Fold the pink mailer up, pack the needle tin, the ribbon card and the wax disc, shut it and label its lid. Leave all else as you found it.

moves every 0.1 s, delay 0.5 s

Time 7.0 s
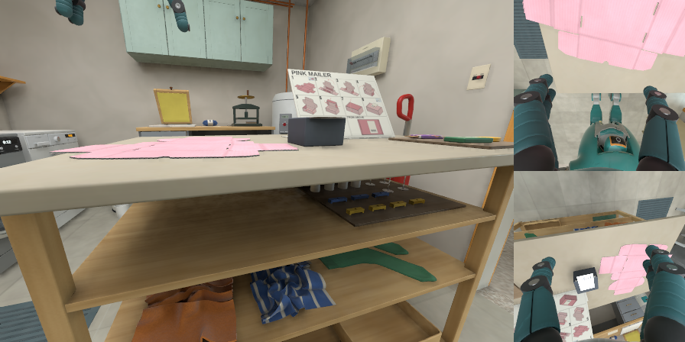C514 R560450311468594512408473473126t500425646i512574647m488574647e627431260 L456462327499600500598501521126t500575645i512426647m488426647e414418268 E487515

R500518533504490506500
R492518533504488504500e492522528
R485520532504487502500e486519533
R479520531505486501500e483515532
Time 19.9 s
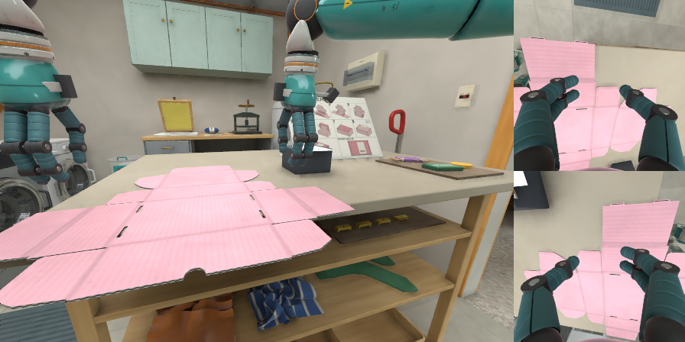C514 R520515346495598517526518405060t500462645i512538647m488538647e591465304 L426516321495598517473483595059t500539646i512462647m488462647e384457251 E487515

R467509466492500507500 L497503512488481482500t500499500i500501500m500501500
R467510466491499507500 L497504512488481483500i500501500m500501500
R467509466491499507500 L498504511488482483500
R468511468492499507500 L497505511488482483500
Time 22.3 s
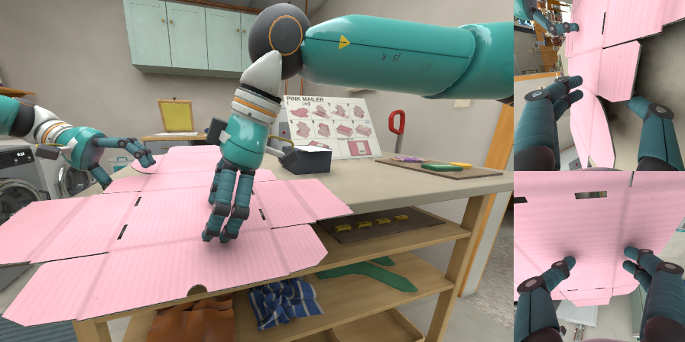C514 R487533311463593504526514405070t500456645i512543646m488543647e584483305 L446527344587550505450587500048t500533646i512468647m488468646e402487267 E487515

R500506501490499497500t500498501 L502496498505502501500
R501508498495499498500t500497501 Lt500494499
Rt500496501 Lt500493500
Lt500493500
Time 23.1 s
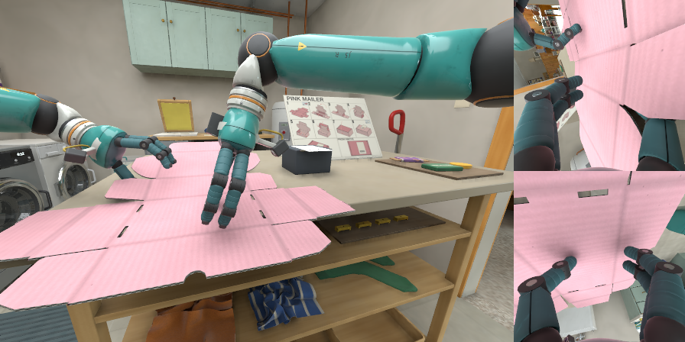C514 R487531313470593477526485405069t500457645i512543647m488543647e577483306 L452526343586551507448584515051t500536645i512468647m488468646e399487265 E487515

Rt500495501 L502494495510505502500
L502494495510504502500
R500509499t500495500 L502495495510504502500
L502496494510505502500
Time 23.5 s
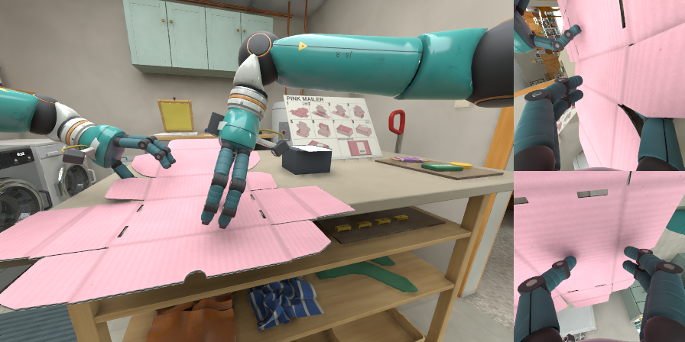C514 R487531313470593477526485405069t500457646i512543647m488543647e577483306 L452526343586551508449583521049t500534646i512468647m488468646e398488264 E487515

L502496494510505503500
Rt500494500 L502497494510505503500
L502497494510505503500
L501498494509505503500
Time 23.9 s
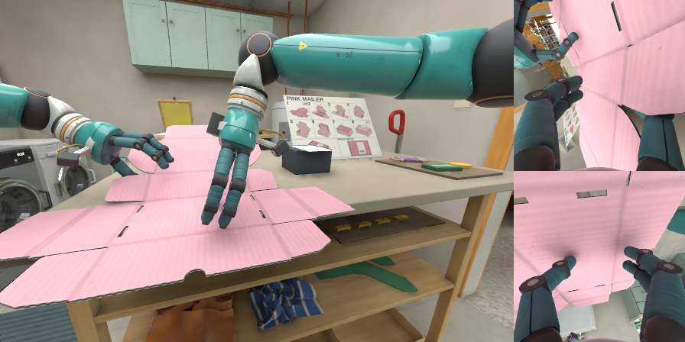C514 R487531313470593477526485405069t500457646i512543647m488543647e577483306 L453524340584553510448576538048t500533645i512468647m488468646e394487261 E487515

L502498493509505503500t500495500
Rt500493501 L502498494510505503500
L501499494509506503500
Rt500492501 L502499493509506503500
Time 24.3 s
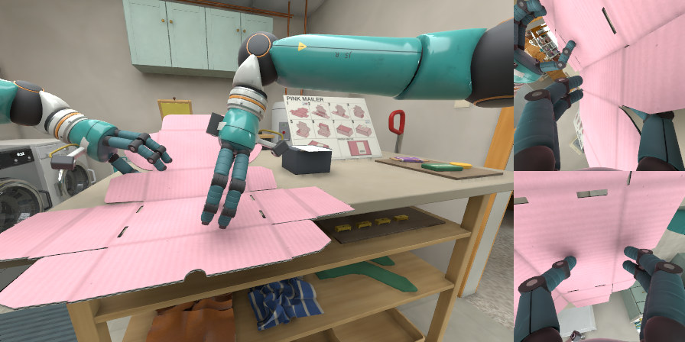C514 R487531312470593477526485405069t500457645i512543647m488543647e576484306 L453524338583555512447568551047t500533645i512468647m488468646e391487258 E487515

L502500493509505503500
L501500493509505503500
L501500494509505503500
Rt500491501 L501501494510505503500t500496499
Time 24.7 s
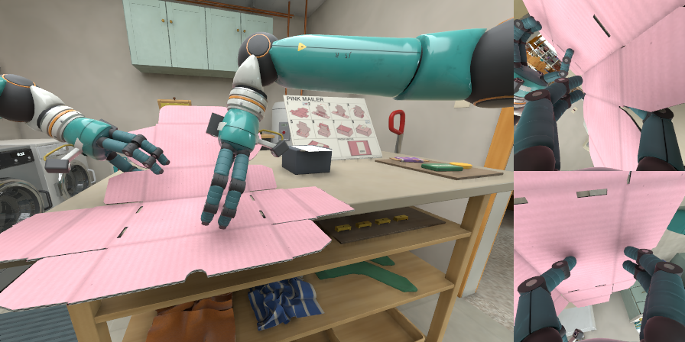C514 R487531312470593477526485405069t500457645i512543647m488543647e576484306 L453523335581557514449556565047t500533646i512468647m488468646e388487255 E487515

L501501494509505504500
L501501494509504504500
Rt500490500 L501501494510504504500
L501501494510504504500
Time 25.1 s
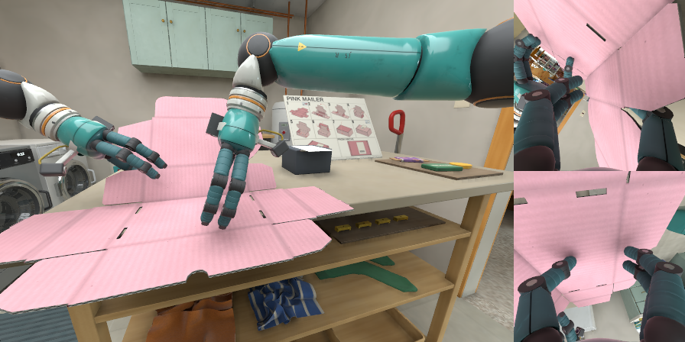C514 R487531312470593477526485405069t500457645i512543647m488543647e576484306 L454523333580558516451546575047t500532646i512468647m488468646e386487252 E487515

L501501494509504504500
Rt500490500 L501502494509504504500
L501502494509504504500
Rt500489501 L501503494509505504500
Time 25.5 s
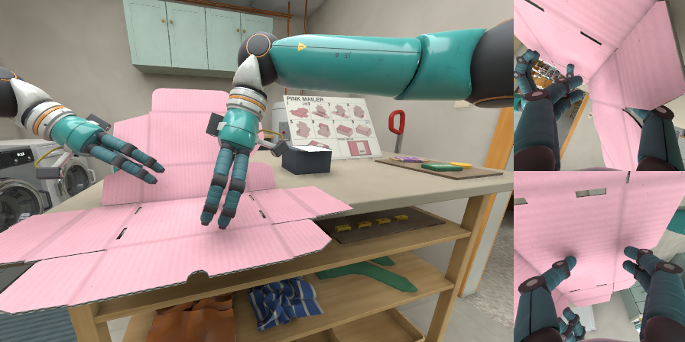C514 R487531312470593477527485405069t500457646i512543647m488543647e576484306 L454524331578560520454531583047t500533645i512468647m488468646e383487249 E487515

L500503495509505504500
L500503495509504505500
L501503495509504505500t500496499
Rt500489500 L501503495509505505500
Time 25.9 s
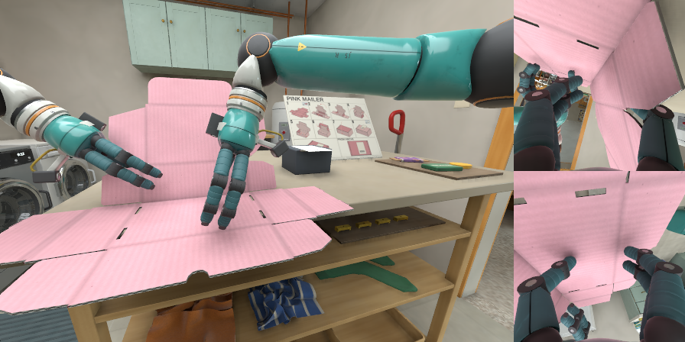C514 R487531312470593477527485405069t500457645i512543647m488543647e576484306 L454524329575561525457517589048t500533645i512468647m488468646e381487246 E487515

L501504495509504506500
L501505495510501508500t500496500
L502505495512498509500
L502506495513497509500e493487491
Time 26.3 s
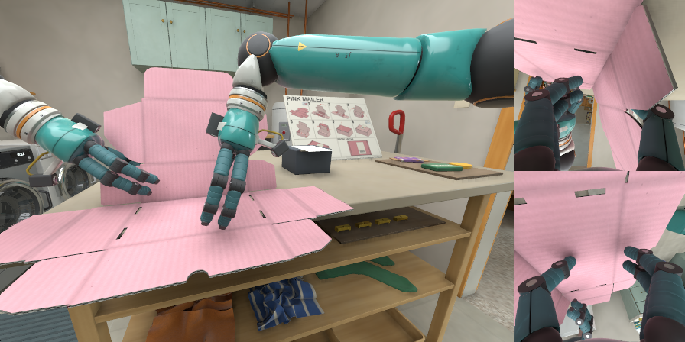C514 R487531312470593477527485405069t500457646i512543647m488543647e576484307 L454525327573561530462501592048t500533645i512468647m488468646e379487243 E487515

L502507496512498509500
L502512497507499506500
L501518498
L500515499
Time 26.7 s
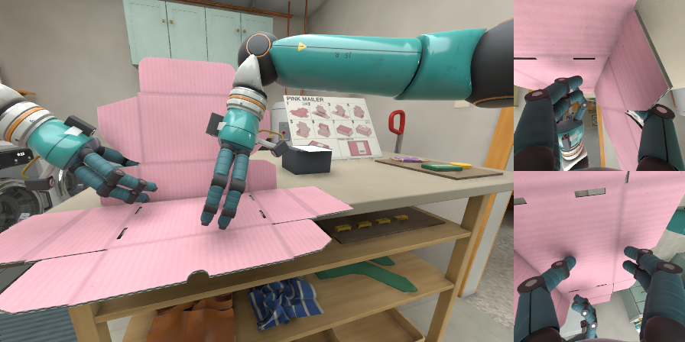C514 R487531312470593477526485405069t500456645i512543647m488543647e576484307 L454526325568562539463483591048t500533645i512468647m488468646e376485239 E487515

L498513500499500502500i500498501
Rt500491501 Li500496501
hold
R501507501t500489500i500502500m500502500 Li500495501
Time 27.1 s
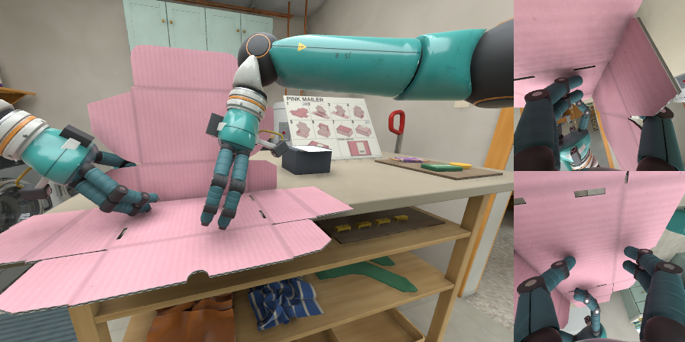C514 R487531312470593477527485405070t500456645i512543647m488543647e576484307 L455529324563561548462470588046t500533646i512470646m488468646e375484237 E487515

R502501497 L497514500i500494502
R503494491499500499500t500496500i500500499m500500499 L497517500
R505492483510497500500t500502500i500497500m500497500 Li500493503
R506493474522493500500t500513500i500492500m500492500
R508495470526492500500t500518499i500488499m500488499e511483500
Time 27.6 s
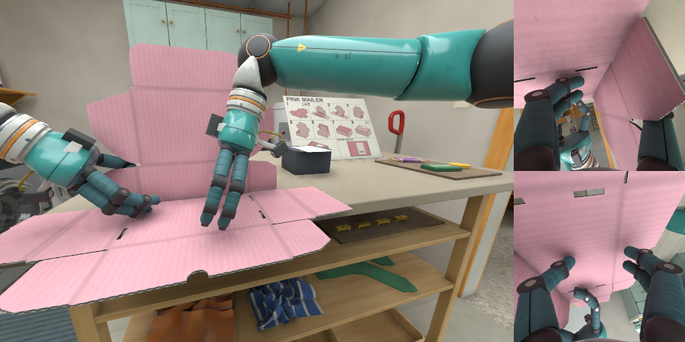C514 R487531312470593477527485405071t500455645i512543647m488543647e576484307 L455530324562562548462470588046t500533646i512471645m488468646e375484237 E487515

R507496470527492501500t500502500i500500499m500501500 Lt500497499i500492504
R508497470528492501500t500497500i500505500m500505500 Li500491504
R507500472526493501500 L497517500
R504516483515496501500m500504500 Li500490504
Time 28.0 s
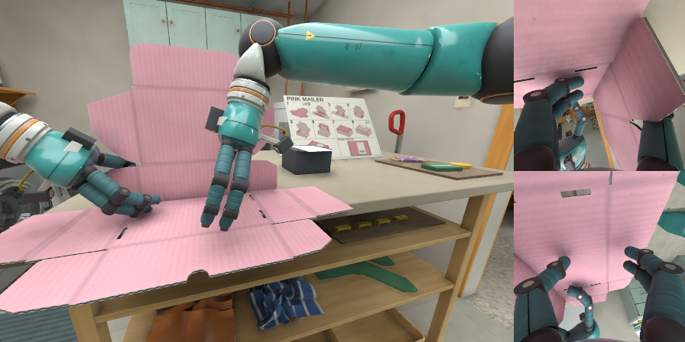C514 R489529306471595486530495405075t500451646i512543647m488542646e580480306 L455530324563562548462470588046t500533646i512470645m488468646e375484237 E487515

R500531498 Lt500497500i500489504
R497527514 Li500488504
R494512523e504501499
R494503522 Li500487504
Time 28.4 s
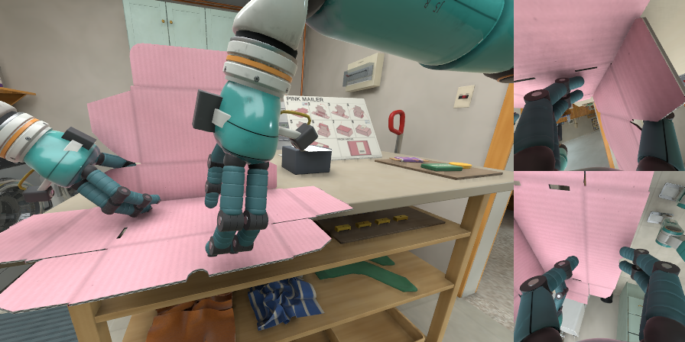C514 R492527293469592523541535416066t500457645i512540646m488540647e579476307 L455529324563562548463470588047t500533645i512471645m488468646e375484237 E487515

R495497516 Li500486504
R492488510498501500500
R487479507495503500500 Li500485504
R481476506492505500500 Li500484504
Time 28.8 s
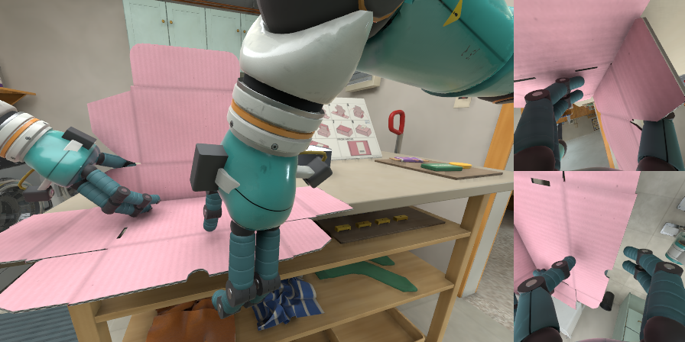C514 R492536293468590530542542420069t500456645i512542647m488543646e580482306 L455529324563562547463470588047t500533645i512471645m488468646e375484237 E487515

R477477508490507500500i500494500
R475479511490507500500i500492500m500498500 Li500483504
R474482513490507500500i500491501 Li500482504
R477486517489508500500i500493501m500496500
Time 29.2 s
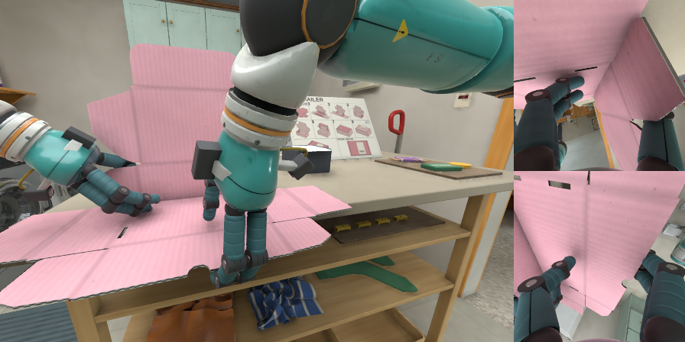C514 R489533298468591528542540418073t500456645i512548646m488544646e578479307 L455529325563562547463470588047t500533645i512471646m488468646e375484237 E487515

R480487523490508500500i500494500 Li500481504
R486491528493506500500i500493500m500494500 Li500481503
R489496531498504501500 Li500480503
R491503532502503502500m500494500 Li500479503
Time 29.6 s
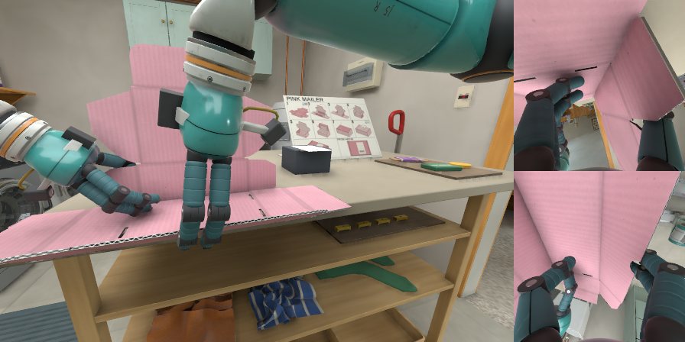C514 R480524301471594518534528410072t500456645i512545646m488546646e568475309 L455529325563562548463470588046t500533645i512471646m488468646e375484237 E487515

R495507526504501503500t500504500i500497500m500498500
R510505502503499507500t500512500i500499500m500501500e524504498 Li500478503
R527501479501497511500i500500499
R540503475499496513500t500511500i500501500m500502500 Li500478502
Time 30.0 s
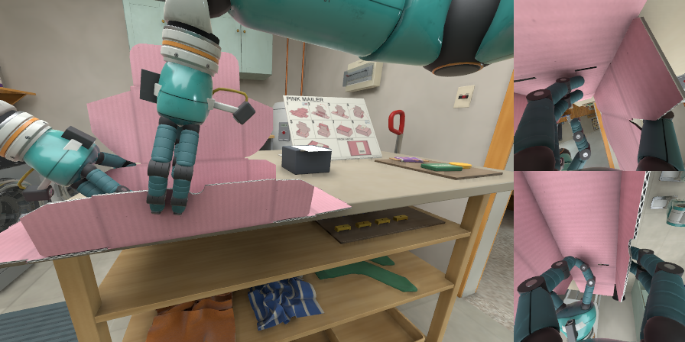C514 R473520312473596510524517404071t500456645i512545647m488544647e563474309 L455529325563562547463470588046t500533646i512471646m488468646e375484237 E487515

R547507482499496514500t500501500i500495500m500494500 Li500478502
R550508494499496514500t500500499m500492500 Lt500498500i500477502
R552511504499496514500t500503499i500490500m500488500
R552512508498495514500t500506498i500491499m500490499e569497457 Li500477502
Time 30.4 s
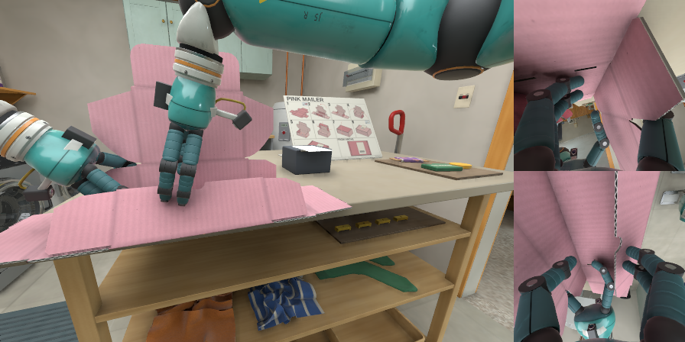C514 R475522314466593513523522405065t500462646i512545647m488543647e573476308 L455529325563562547463470588046t500533646i512470647m488468646e375484237 E487515

R551512508498495513500t500508499i500491499m500491499 Lt500499499i500476502
R551512508499495513500t500501501i500498500m500498500
R547510511499496513500i500496501m500496501
R527501522500498508500i500496501
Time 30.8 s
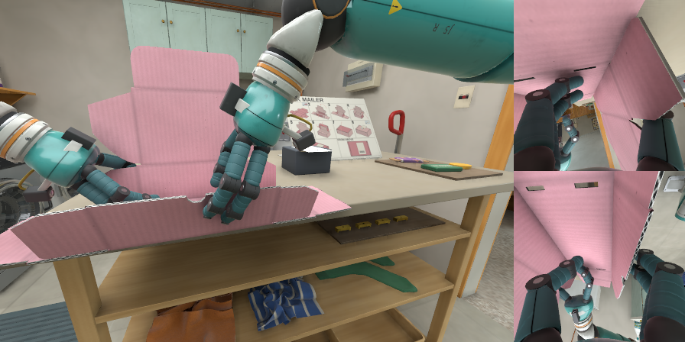C514 R495524308446584509524525406056t500467645i512542647m488539647e605482296 L455529325563562548463470588047t500533646i512469646m488468646e375484237 E487515

R505493532500499503500 Lt500498500i500475502
R485491532t500503500i500498500m500498500
R475491528t500499500i500497500 Li500474502
R468493518t500499500m500497499
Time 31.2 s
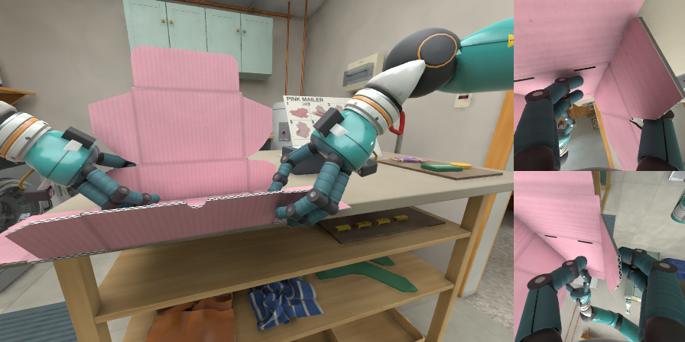C514 R518529311430571503525528407042t500473645i512534646m488531646e627477276 L455529325563562548463470588047t500533645i512469646m488468646e375484237 E487515

R463496507
R463501494m500496499 Li500474501
R471503487
R500502498497500499500 Li500474501
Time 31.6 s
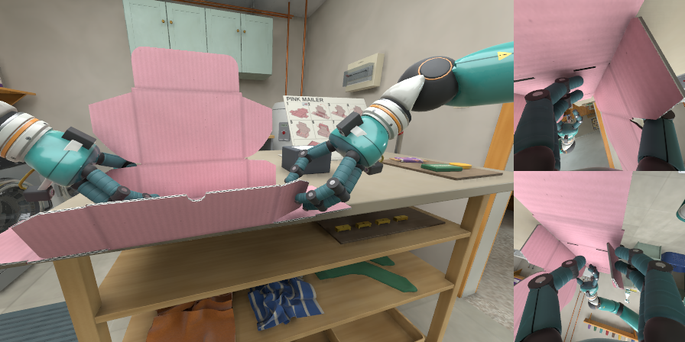C514 R518526323426567502525529408041t500473645i512530647m488530647e622481282 L455529325563562548462470588047t500533645i512469646m488468646e375484237 E487515

R530501514493500498500
R543505522492500498500m500501500 Li500474502
R542509524493500499500m500502501
R534511530493500499500 Li500473502
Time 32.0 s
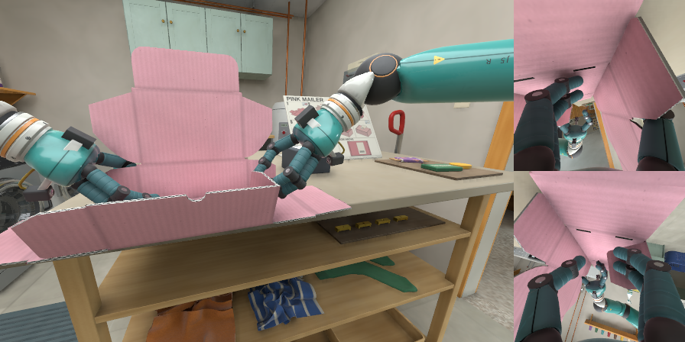C514 R503524324426568502525529408039t500471645i512528647m488527646e613484290 L455529325563561548462470588047t500533645i512469646m488468646e375484237 E487515

R524510537492500498500
R504507541492500498500
R485503540493500498500
R468502521493500497500
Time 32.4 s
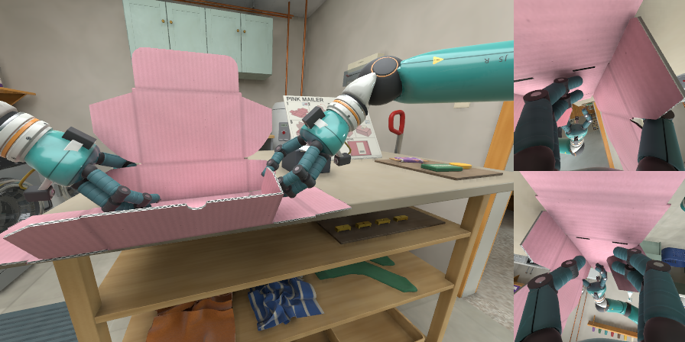C514 R515526329428570496525520405039t500471645i512528647m488526646e617484286 L455529325563561548462470588048t500533645i512468646m488468646e375484237 E487515

R462501499493500497500
R482501483496501498500 Li500473502
R506500473
R510501467
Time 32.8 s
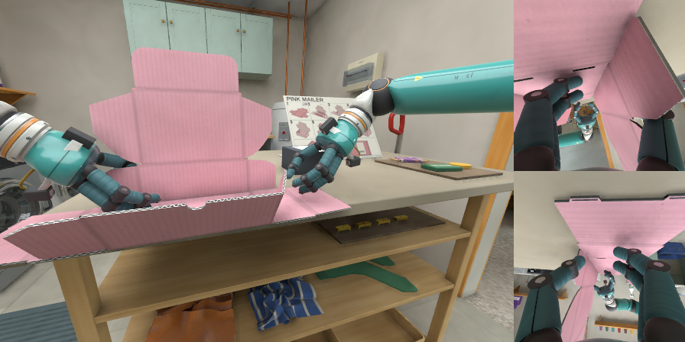C514 R522529345430570487526508404040t500471645i512528647m488528647e605487295 L455529325563561548462470588048t500533645i512468646m488468646e375484237 E487515

R500501464e523493487
R487501467 Lt500499500
R478501473t500498500i500505500m500505500
R476503483t500487500i500513500m500519500
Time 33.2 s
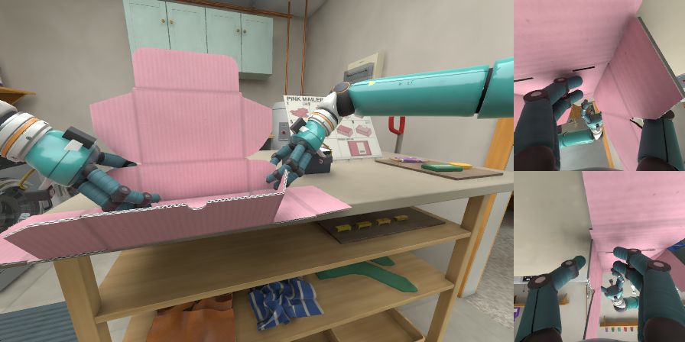C514 R512529343432571482526500403040t500471645i512528647m488528647e603487296 L455529325563561548462470588048t500533645i512468646m488468646e375484237 E487515

R478503493t500484500m500525501 Li500475502
R481501499t500484499m500522499 Li500476502
R482500501t500488499m500515499 Lt500498500
R482500501t500491500m500510499
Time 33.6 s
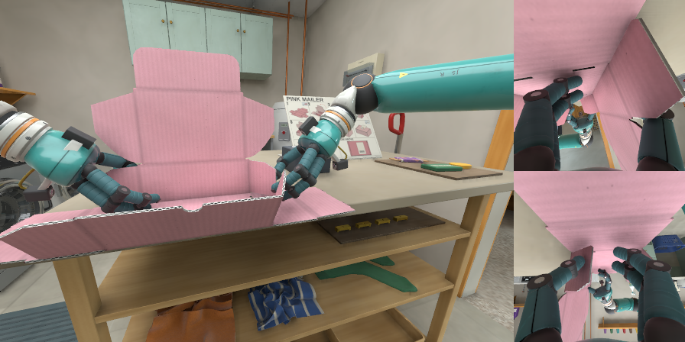C514 R510529328432571483525501403038t500470645i512528647m488523646e609485293 L455529325563562548463470588049t500533645i512467646m488468646e375484237 E487515

R483500501t500498500m500504500 Li500477502
R482500501t500506501i500497500m500494501
R483500501t500514499i500492499m500488500 Li500478502
R489501501t500519498i500488498m500483500 Lt500496500
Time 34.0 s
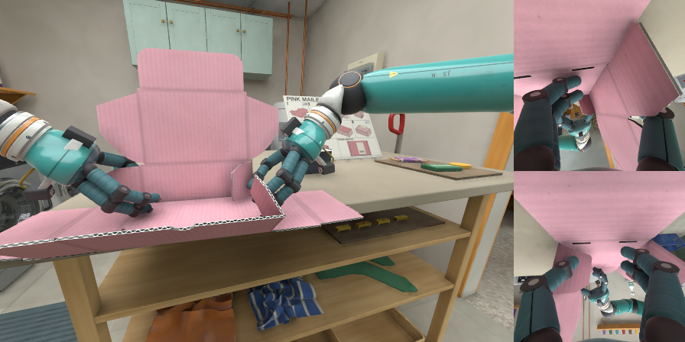C514 R502529325432571482525500403068t500457645i512540647m488544646e604486295 L455529325563562547463470588049t500534646i512466646m488468646e375484237 E487515

R498502503i500491499m500487499 Lt500496499i500495501m500502500
R511502506t500504500i500498500m500494500 Lt500493499i500503500m500504500
R524501508t500495501i500504501m500501500 Li500505499m500504499
R530501510t500491502i500506501m500505501 Lt500493499
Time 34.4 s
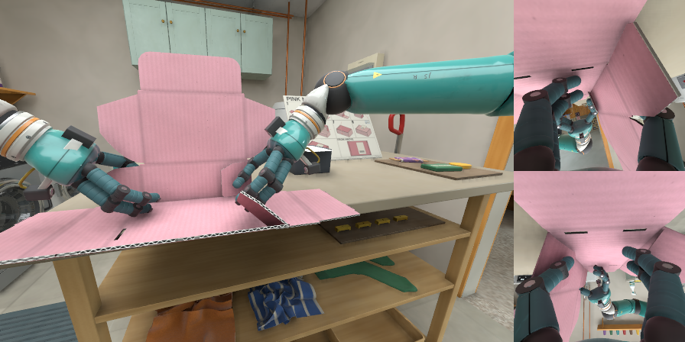C514 R495529324431571483525501403069t500457645i512539647m488546646e600487298 L455529325563561548462471588051t500535646i512466647m488468646e375484237 E487515

R530501509t500492501i500506501m500506501 Lt500495499i500501501
R537498510501500501500t500486503i500512502m500512502 Lt500497499i500500501m500499500
R545495511502501501500t500473503i500525502m500521502 Lt500498500i500499502m500498501
R549496505502501501500t500465500i500529500m500532500 Lt500499500i500498502
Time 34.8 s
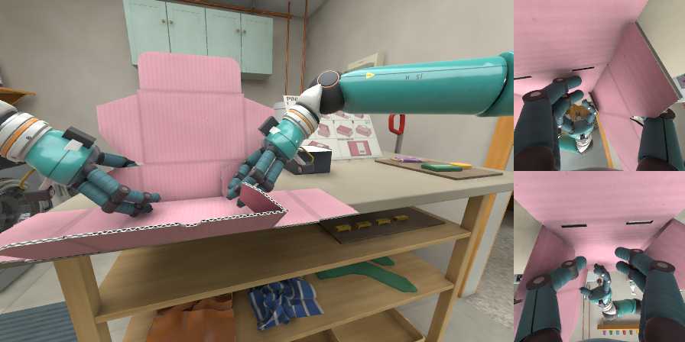C514 R497529325432571483525501403042t500472644i512531646m488532646e602487297 L456529325563561547462471588048t500535645i512468646m488470646e375484237 E487515

R548498496503501502500m500524499 Lm500498501
R545501484503501502500t500485497i500516498m500517498 Lt500499500
R539504477502501501500t500494498m500508498 Lm500499500
R523503484i500506499 Lt500498500
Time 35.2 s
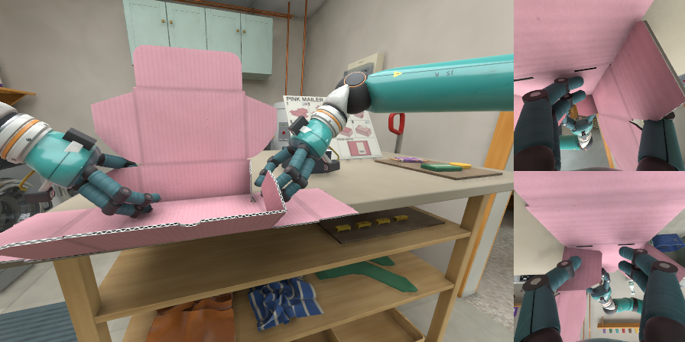C514 R513528329431570484525502403064t500459647i512541648m488541647e613484290 L456530324563561548462470588045t500533645i512470644m488472646e375484237 E487515

Lt500497500i500498502
R499502502500499500500m500501500 Lt500496500i500498502m500501500
R499502502 Lt500495500i500499502
hold
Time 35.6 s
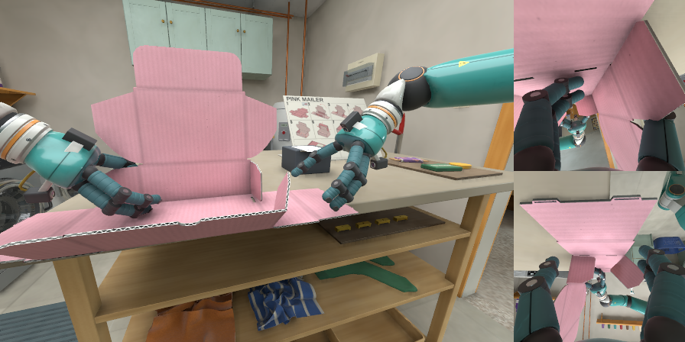C514 R533527325429569488523507403123t500429646i512568647m488569647e628478276 L456530324563562548462470588047t500534645i512470644m488470647e375484237 E487515

hold
Lt500497500i500499502
R499502503 Lt500498500i500498502
Lt500499500i500497502m500499500
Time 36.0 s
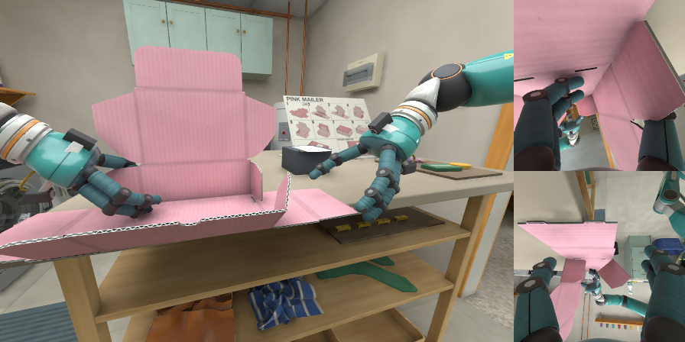C514 R537528322428569489523508403126t500427645i512572647m488572646e629477274 L456530324563561548462470588047t500534645i512470644m488470647e375484237 E487515

hold
R499501502
Lt500497500i500498502
Lm500501500
